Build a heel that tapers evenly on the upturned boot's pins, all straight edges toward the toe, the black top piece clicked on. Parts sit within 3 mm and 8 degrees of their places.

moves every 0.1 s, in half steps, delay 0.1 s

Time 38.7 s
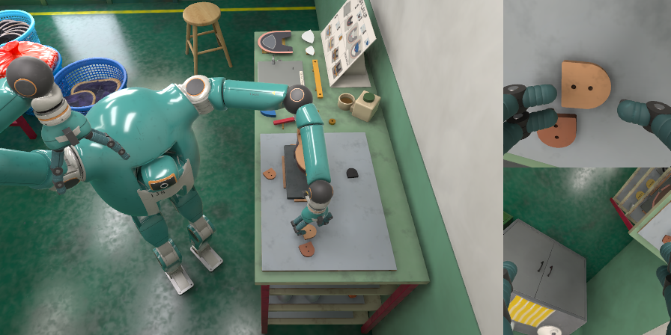C554 R410667369512598485578500563126t500425646i512574647m488574647e343653366 L547800398498600499596503529049t500534630i512468631m488468631e534710464

L499510501
L500502500
hold
hold
hold
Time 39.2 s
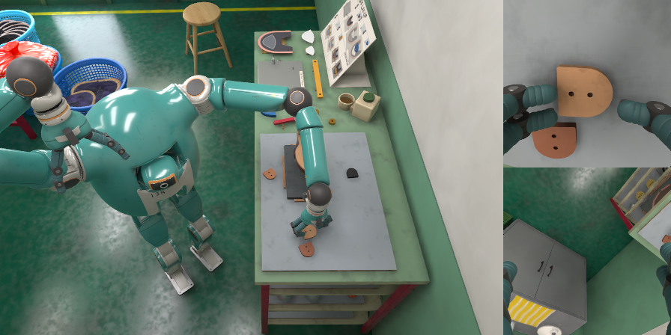C554 R410667369513598485578500563126t500425646i512574647m488574647e343653366 L546801398498600499596502528049t500534630i512468631m488468631e534711464

L497504500
L496512501
L496518501
L497518500
L500510500
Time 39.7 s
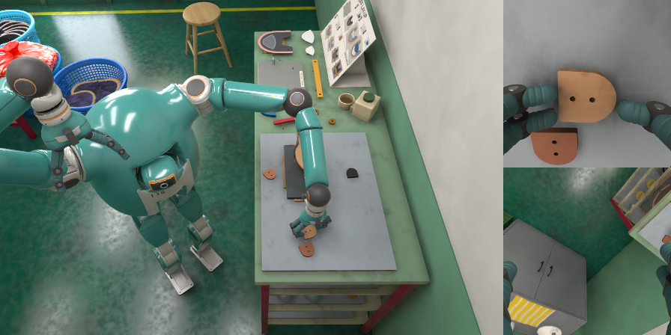C554 R410667369513598485578500563126t500425646i512574647m488574647e343653366 L546804398498600499596502528049t500534630i512468631m488468631e534713463

hold
hold
L500500500t500495499i500505499m500505499
L500502500
hold
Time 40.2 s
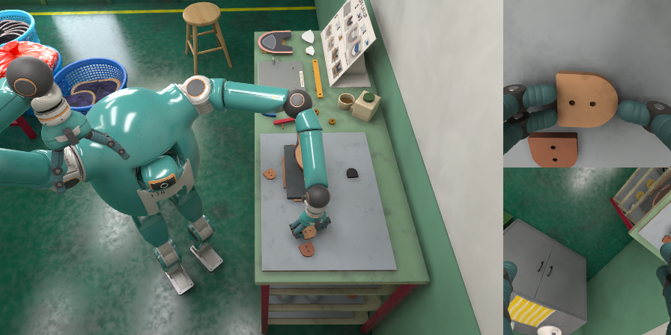C554 R410667369513598485578500563126t500425646i512574647m488574647e343653366 L546805398498600499596502528048t500533630i512469631m488468631e534713463

Lt500499500i500502499m500501499
Lt500498500i500502499m500502499
hold
Lt500496499i500505500m500504500
L500500500
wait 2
L500500500
L501498501t500494498i500505499m500505499
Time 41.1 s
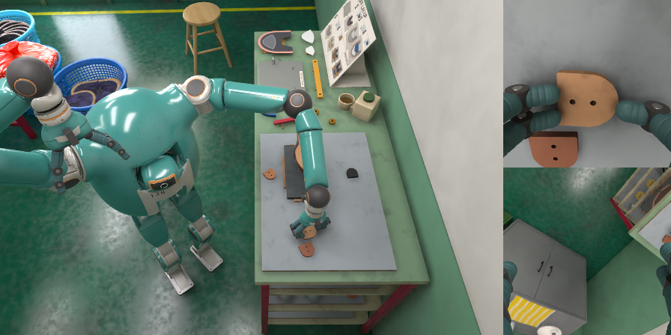C554 R410667369513598485578500563126t500425646i512574647m488574647e343653366 L546805398498600499596502528045t500532630i512471631m488471631e534713463

hold
L500496500t500493498i500506498m500506498
L499490499
L500480500500498500500t500492497i500507497m500507497
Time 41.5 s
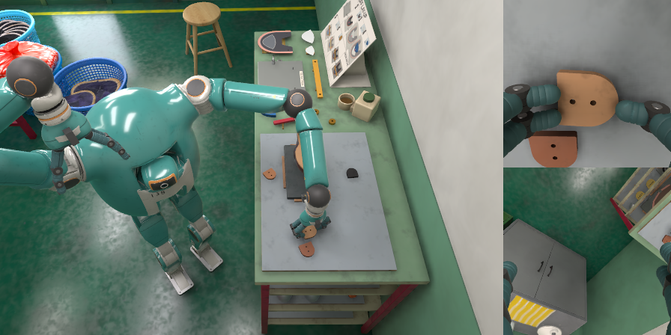C554 R410667369513598485578500563126t500425646i512574647m488574647e343653366 L546803398498600499596502528044t500532630i512471631m488471631e534712464

L500458500500494500500
L501436501500488500500t500491496i500508497m500508497
L501414504500480500500
L500400506500472500500t500489496
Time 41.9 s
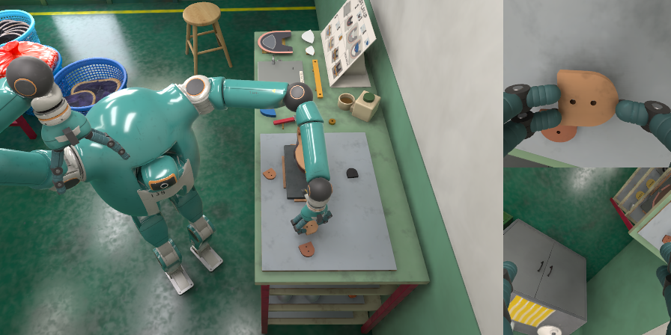C554 R410667369513598485578500563126t500425646i512574647m488574647e343653366 L546790399498600499593502537044t500532630i512471631m488471631e534705467

L500392508500470500500
L500394514501470501500i500509497m500509497
L501396521501468501500t500488495i500510496m500510496
L501396527500468500500e490450535
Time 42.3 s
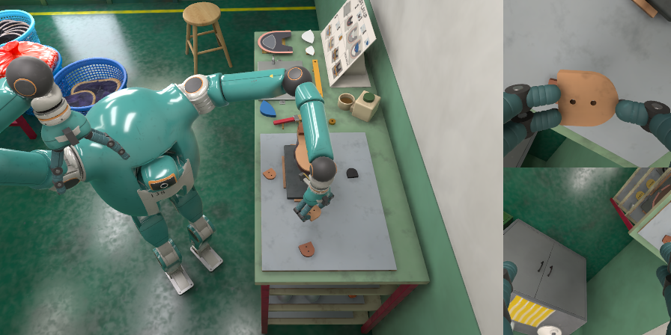C554 R410667369513598485578500563126t500425646i512574647m488574647e343653366 L546770401498600499584502555044t500532630i512471631m488471631e533697472

L501398535500468500500t500487494i500511496m500511496e488452540
L500402545501468501500e488462545
L501412558501470501500e487470558
L501424572500470500500
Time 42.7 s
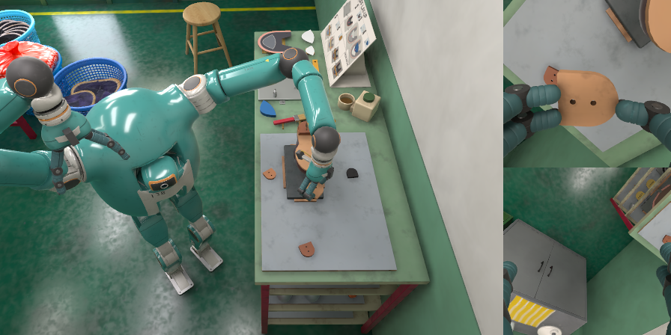C554 R410667369513598485578500563126t500425646i512574647m488574647e343653366 L546748410499600498568502573044t500532630i512471631m488471631e530687481

L502442588500468500500
L501460598501468501500
L501480603501470501500
L501496606501470501500
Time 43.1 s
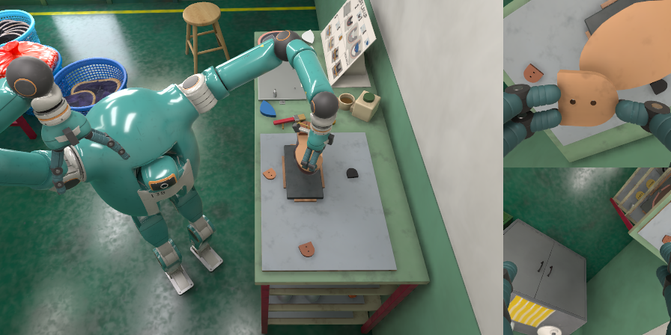C554 R410667369513598485578500563126t500425646i512574647m488574647e343653366 L546736429499600498549502587044t500532630i512471631m488471631e527685499

L501508609500470500500
L502516607500468500500
L501522606501468501500
L499526605501470501500
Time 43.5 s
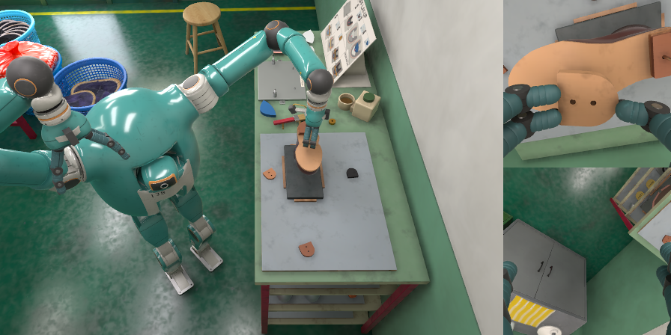C554 R410667369513598485578500563126t500425646i512574647m488574647e343653366 L546739453499600497527503596044t500532630i512471631m488471631e519689520

L502526602501470499500
L501526595501472499500e450530563
L501520569501480501500
L501512541501488501500
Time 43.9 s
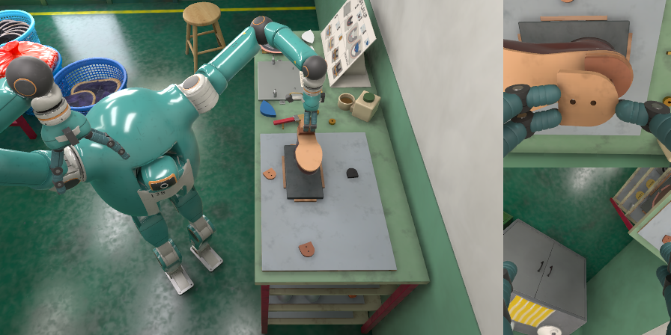C554 R410667369513598485578500563126t500425646i512574647m488574647e343653366 L545745474500600497505503600044t500532630i512471631m488471631e508696537

L501506518
L500502506500498500500
hold
hold
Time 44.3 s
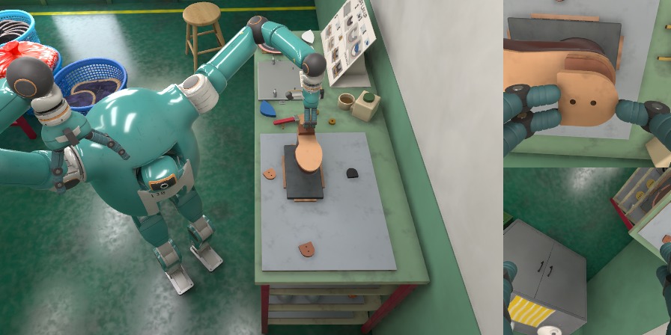C554 R410667369513598485578500563126t500425646i512574647m488574647e343653366 L545746478500600498501502600044t500532630i512471631m488471631e504697540

hold
L500502497
L500504497
L500508497
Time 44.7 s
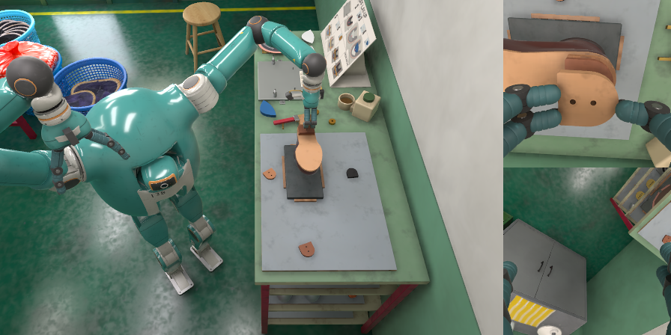C554 R410667369513598485578500563126t500425646i512574647m488574647e343653366 L545746478500600498501502600044t500532630i512471631m488471631e505697540

L501510499
L500510500
L500510500
L500512500
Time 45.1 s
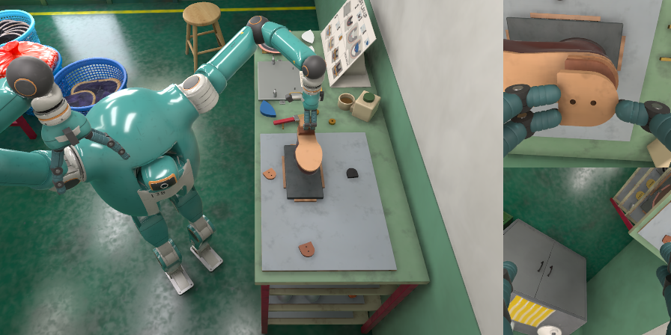C554 R410667369513598485578500563126t500425646i512574647m488574647e343653366 L545748477500600498502502600044t500532630i512471631m488471631e505697540

L500512500
L500510500
L500510500
L500510500
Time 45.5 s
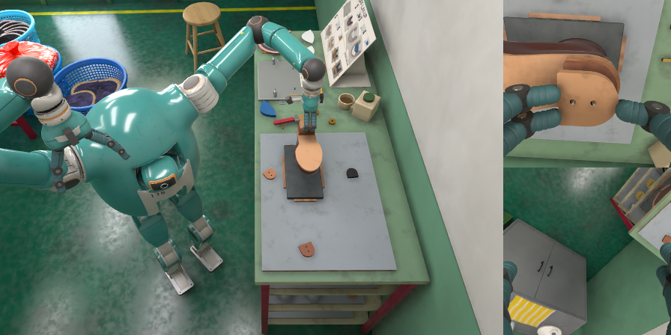C554 R410667369513598485578500563126t500425646i512574647m488574647e343653366 L545751477500600498502502600044t500532630i512471631m488471631e504697540

L500510500
L500510500
L500510500
L499510501
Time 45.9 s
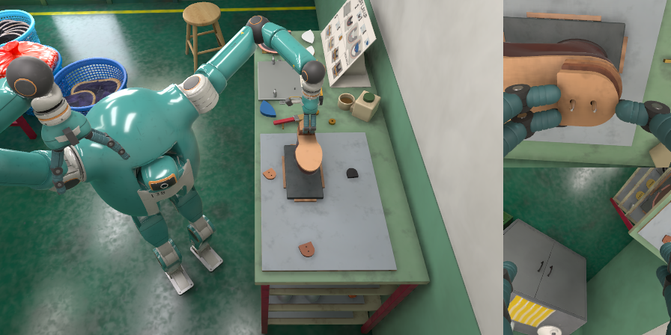C554 R410667369513598485578500563126t500425646i512574647m488574647e343653366 L545753477500600498501502600044t500532630i512471631m488471631e504697540

L500510500
L500506500
L500502500
hold
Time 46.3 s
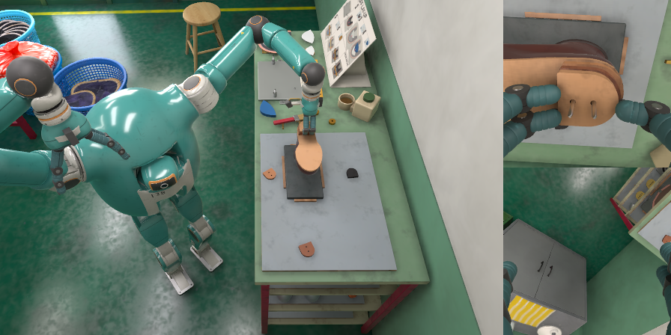C554 R410667369513598485578500563126t500425646i512574647m488574647e343653366 L545754477500600498501502600045t500532630i512471631m488471631e504697540

hold
Lt500493497i500506498m500506498
Lt500499500i500501500m500501500
Lt500501502i500498500m500498500
Lt500502503
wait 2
L500490500
L500470500
L500452483500508500500t500499498i500498501m500498501
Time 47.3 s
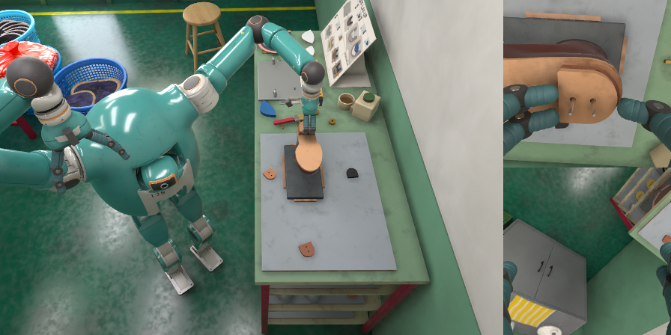C554 R410667369512598485578500563126t500425646i512574647m488574647e343653366 L545751477500600498501502600048t500534633i512469631m488469631e504697540

L499440450500520500500
L498444421500536500500t500498496i500500499m500500499
L496460402500554500500t500499498
L498478393501566499500
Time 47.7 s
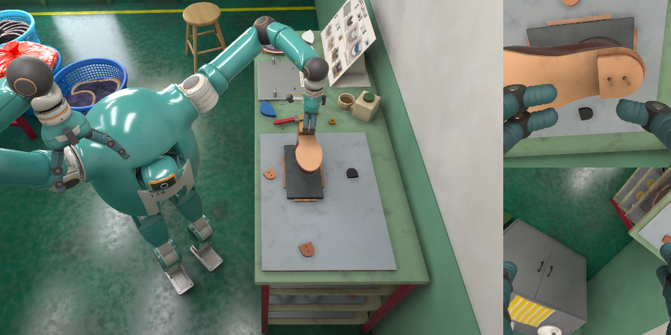C554 R410667369513598485578500563126t500425646i512574647m488574647e343653366 L545741465499600498522503598047t500533630i512468631m488468631e510694534

L498490390501570499500
L495500390500570500500
L495508390500570500500e537476404
L496518391500568500500e532476404
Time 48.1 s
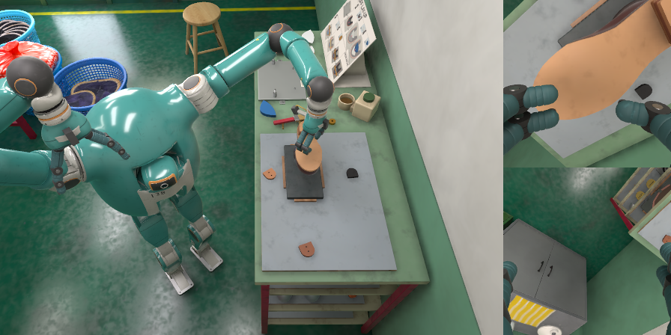C554 R410667369512598485578500563126t500425646i512574647m488574647e343653366 L545739441498600499568502573047t500532630i512469630m488469630e522689515

L496524391500568500500
L496534394500570500500
L498542398499570499500
L498550404499570499500
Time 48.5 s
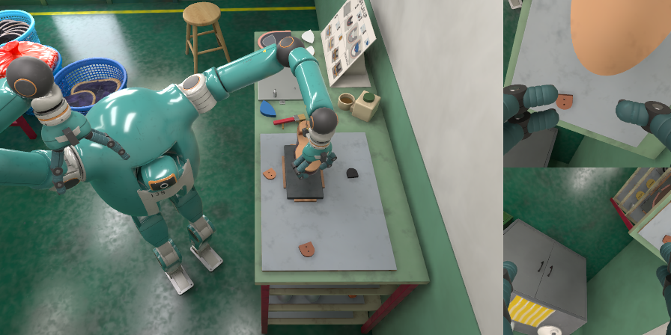C554 R410667369512598485578500563126t500425646i512574647m488574647e343653366 L544747415498600500597502522047t500532630i512469630m488469630e530686487

L496558408499570499500
L496566414499568499500e506528412
L496574419500568500500e502534417
L498582429500570500500e500544424
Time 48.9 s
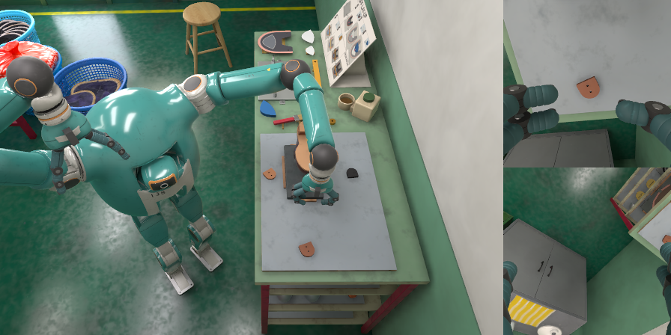C554 R410667369512598485578500563126t500425646i512574647m488574647e343653366 L544761396498600501596502471047t500532630i512469630m488469630e531693467

L498590438499570499500e499550434
L499596448497570500500e496556442
L497600458499570499500
L499600467499570499500
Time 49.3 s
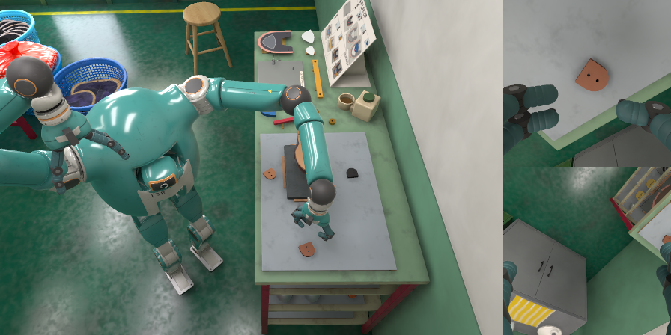C554 R410667369513598485578500563126t500425646i512574647m488574647e343653366 L544781384498600502567502426047t500532630i512469630m488469630e530705453

L499604479500568500500
L499588487499556499500
L500558494499538499500
L500530500499520499500
